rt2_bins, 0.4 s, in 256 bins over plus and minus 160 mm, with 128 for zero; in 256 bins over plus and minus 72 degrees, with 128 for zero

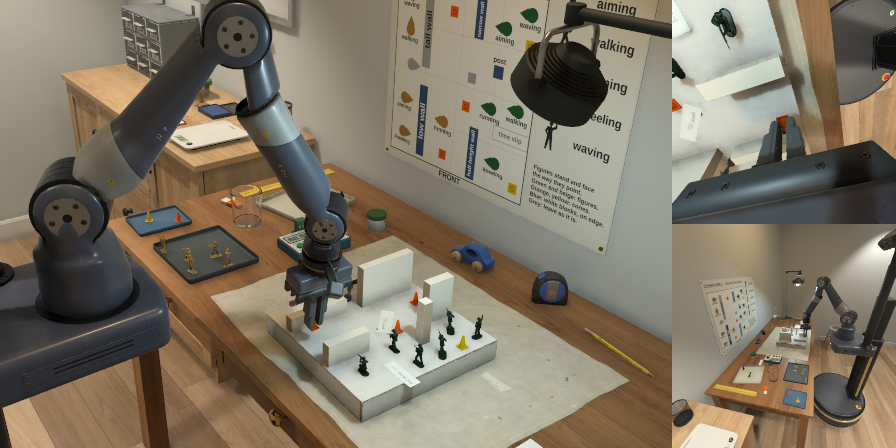R 409 -149 98, 0 16 -99, -100 5 1, 9. Base. Camera -244 -1059 861, 54 71 -45, 80 -60 2

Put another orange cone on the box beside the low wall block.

0 129 127 111 128 128 128 239 128 128 128
